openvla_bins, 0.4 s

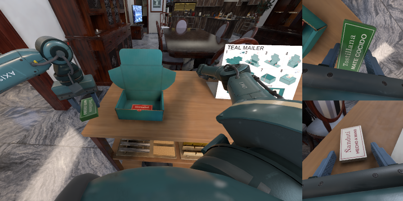R 485 -193 795, 73 3 68, 56 54 -63, 82. L -249 24 402, 0 74 67, -90 30 -33, 55. Base. Head -32 42. Camera 1224, 0 -74 -67

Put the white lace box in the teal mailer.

130 128 129 128 129 127 190 128 128 128 128 128 128 106 128 128 128 128 128
